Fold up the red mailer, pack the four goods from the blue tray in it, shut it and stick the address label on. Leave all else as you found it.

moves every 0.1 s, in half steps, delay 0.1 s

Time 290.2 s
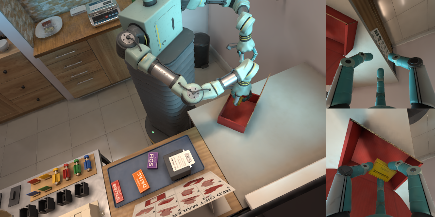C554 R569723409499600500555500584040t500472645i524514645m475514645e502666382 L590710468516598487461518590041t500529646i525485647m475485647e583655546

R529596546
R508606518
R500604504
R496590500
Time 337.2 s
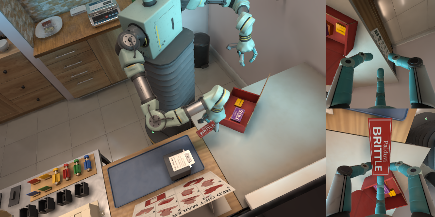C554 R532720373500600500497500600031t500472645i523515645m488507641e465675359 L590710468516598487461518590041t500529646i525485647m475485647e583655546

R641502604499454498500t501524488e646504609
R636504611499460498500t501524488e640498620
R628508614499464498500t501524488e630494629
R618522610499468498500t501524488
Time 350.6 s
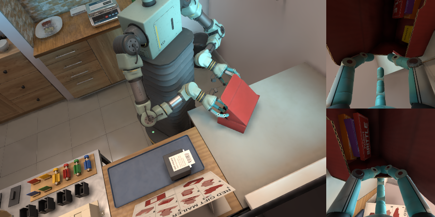C554 R550724388579535449498420440000t500494645i505502646m492505646e443705383 L572718441578537449445579473035t500526646i522487646m478487646e557698532

L582408523495522553500t500522500i521488500m481489500e607354576
L602396510495530568500t500525500i523487500m477487500
L607394490493534579500t500526500i524486500m476486500
L599400468491534585500e586312548
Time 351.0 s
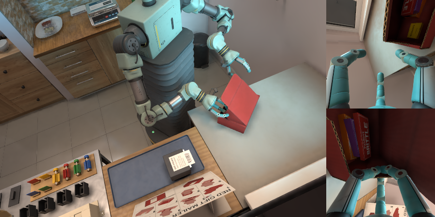C554 R550724388579535449498420441000t500494645i505502646m492505646e443705383 L585706444559556441423560480084t500551647i544475647m457475647e571680544

L571430423487530580500e567370488
L540464382485526572500
L513502348487524560500
L495526334491522554500
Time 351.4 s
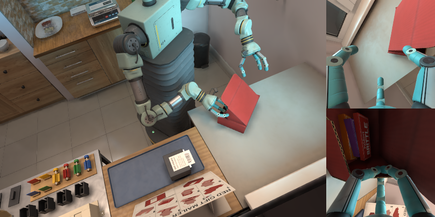C554 R550724388579535449498420441000t500494645i505502646m492505646e442705383 L594698433522569431403523492113t500565647i556467647m444468647e583657545

L487540329493520549500
L483546331493520549500
L482546333494518546500
L483548340493518544500
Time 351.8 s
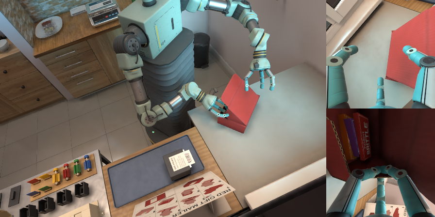C554 R550724388579535449498420441000t500494645i505502646m492505646e442705383 L592704406494569428400495503113t500565647i556467647m444468647e586660522

L481554366494516537500
L479562402495512528500
L478572444
L479578476
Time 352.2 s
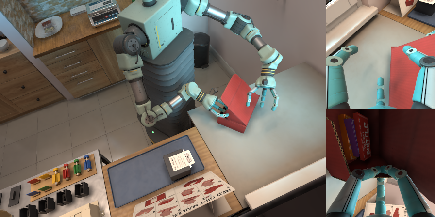C554 R550724388579535449498420440000t500494645i505502646m492505646e442705383 L589713386475564428404476512113t500565647i556467647m444468647e581666497

L480572498499500503500
L478560510
L481540512
hold
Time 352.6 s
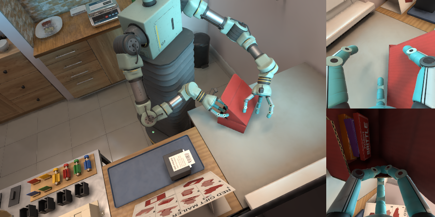C554 R550724388579535449498420440000t500494645i505502646m492505646e442705383 L586724385473563428404474513113t500565647i556467647m444468647e576673492

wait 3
Rt500521486i472485476m528483477
Rt500510494i486492490m514492491
R496500502t500499500i500500501m500500501
Rt500498500i501501500m499501500
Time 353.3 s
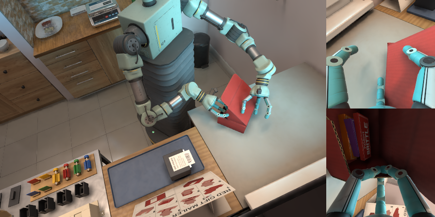C554 R550724388579535449498420440000t500494645i505502646m492505646e442705383 L585726385473563428404474513113t500565647i556467647m444468647e575675493

R496500500t500497500i502501500m498501500
Rt500497499i503502499m497501499
R496498500t500493500i508505499m493502499
Rt500493501i509506500m494502500
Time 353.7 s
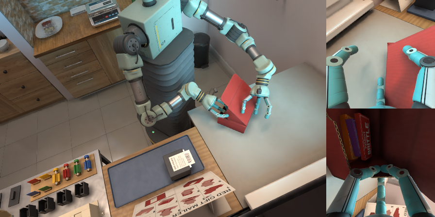C554 R549724388579536449498420440006t500490645i508504646m489507646e442705383 L585726386473563428404474513113t500565647i556467647m444468647e575675493

Rt500494501m497501500
Rt500497501i503502501m500500501
R498496501
Ri499500500
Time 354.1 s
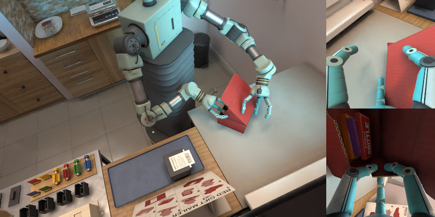C554 R549724388578536449498420440021t500482646i517509647m484509647e442705383 L585726385473563428404474513113t500564647i556467647m444468647e575675493

hold
hold
Lt500501500
hold
hold
Lt500501499
L496498502
hold
Lt500501500
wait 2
R475486513
R450474522t500504500i497498500m504498500e469502498
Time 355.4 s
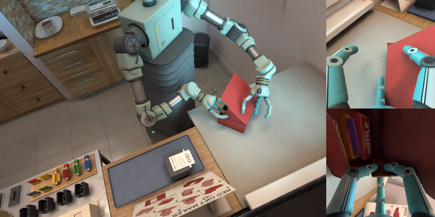C554 R549724388578536449498420440020t500482647i516509646m485509647e442705383 L585726385473563428404473513113t500565646i556467647m444468647e575675493

R428456514499496503500i496498500
R419446498498492505500t500505500i496498500m505497500 Lt500501501
R432446495497478514500t500505500i496498500m505497500
R454454505498464525500t500505500i496498500m505497500
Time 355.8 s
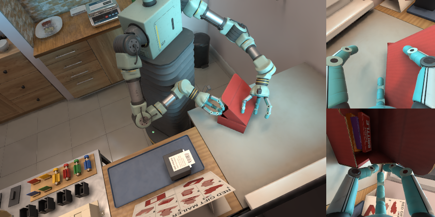C554 R539718390579537451501420441011t500487647i512507647m489506647e435704381 L585726386473563428404473513113t500565647i556467647m444468647e575675493

R474458520496446537500t500505500i496497500m505497500e498416400
R485462535496432545500t500505500i496497500m505497500e521396388 Lt500502500
R487460541496424552500t500505500i495497500e538376383
R489460544495418554500i495498500m503498499e552366390 Lt500502499
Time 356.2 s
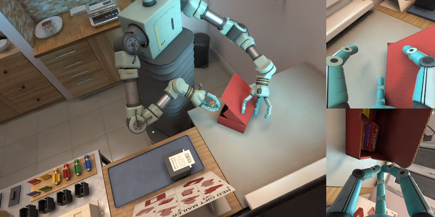C554 R535712393581551473532422447001t500492647i508505647m493504648e432694368 L585726386473563428404473513113t500565647i556467647m444468647e575675493

R487458545496418556500t500507496i492496495m510494494
R488458547496416556500t500506497i494497496m507495496
R489458546497416558500
R492458547497416558500i494497497m507495496
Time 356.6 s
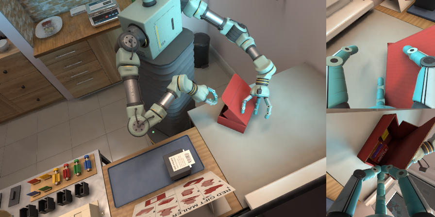C554 R533708401568574504571436472000t500493647i507504647m494504648e440674352 L585726385473563428404473513113t500565646i556467647m444468647e575675493

R495456548497416558500
R496456550496418556500
R498456551496418556500m507496496
R503458553495420554500t500505497
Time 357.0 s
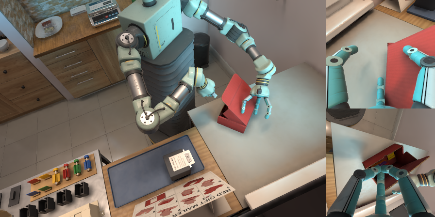C554 R531703408536590525592461510000t500493647i507504647m494504648e456655346 L585726385473563428404473513114t500565646i556467647m444468647e575675493

R523470558497432547500
R546482561498448536500m506496496
R565498559t500504498
R571508552i495496497
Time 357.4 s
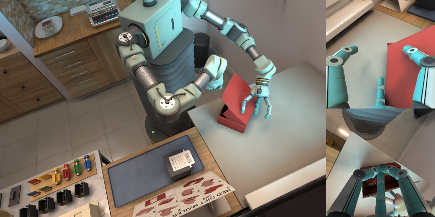C554 R534699417503595531589484542000t500493647i507504647m494504648e477643351 L585726385473563428404473513114t500565646i556467647m444468647e575675493

R562520536500494504500
R547524519e539528535
R529520507m506497497
Lt500501500
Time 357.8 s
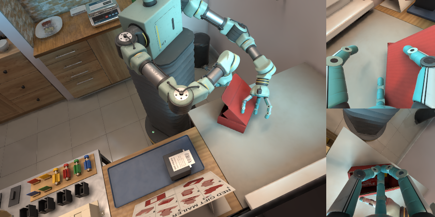C554 R544702422498595531588487546000t500493647i507504647m494504648e489643359 L585726385473563428404473512114t500565646i556467647m444468647e575675493

hold
hold
Rt500504497
Rm505498497
R500504500499502498500
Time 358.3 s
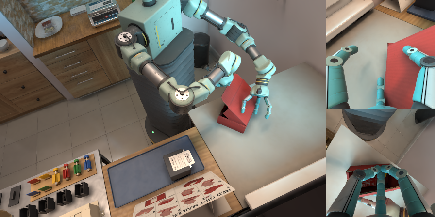C554 R545703422499595531587486547000t500493647i508504647m495504647e491645361 L585726386473563428404473513113t500565647i556467647m444467647e575675493

R494518502498502494500t500504498 Lm499500500
R491534504493504488500m504499497
R488550503489506485500 Lt500502500
R490558502488506481500t500504498i495498497
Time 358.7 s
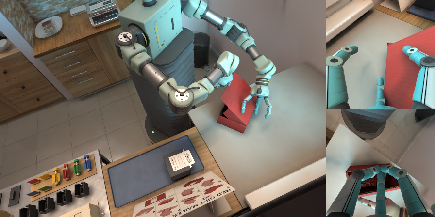C554 R544704423502596529587484546000t500492647i508503647m496504647e490646360 L585726386473563428404474513114t500565647i556467647m444467647e575675493

R494562501487508480500 Lm498503500
R499562498487508480500 Lm497504500
R508562492490506482500t500503498m502499498 Lt500499500m496507500
R516562487491506484500 Lm495509500
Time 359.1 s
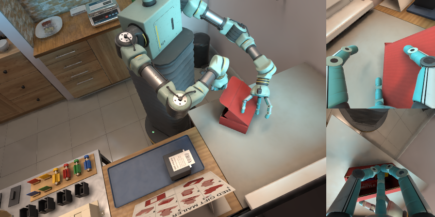C554 R543713424513597522587478544000t500492647i509503647m497503647e487653360 L586726386473563428404475514115t500566647i556467647m447461646e575675492

R521560484492506486500i495498497 Lm494512501
R526558480489506485500 Lm494514501
R533552477483508477500m500501498 Lm495515501
R537546475476512465500t500504497 Lm496515501
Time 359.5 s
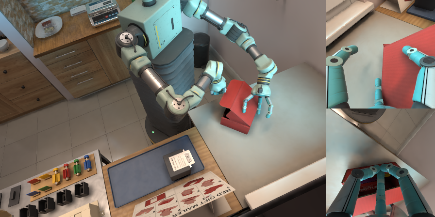C554 R545722423522596517586473543000t500491647i510502647m498502646e484660361 L586725385472562427404474514115t500563647i556467647m445460646e575674492

R539538474471516454500 Lt500502500m498513501
R536534478469516448500t500503498i496499498 Lm498514500
R534528479468516446500
R533520481468516446500
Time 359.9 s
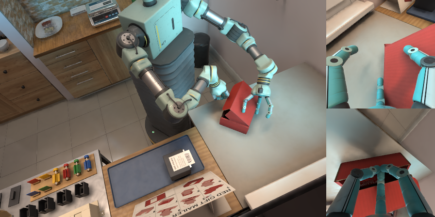C554 R551729419542591501582462542000t500491646i509502646m496503646e482670364 L586725385472563427405473514115t500566646i556467647m443467647e575674492

R525498483475514457500
R516478487481510467500
R508460488488506477500m502500499 Lt500499501m498505500
R504456489491504484500 Lm498504500
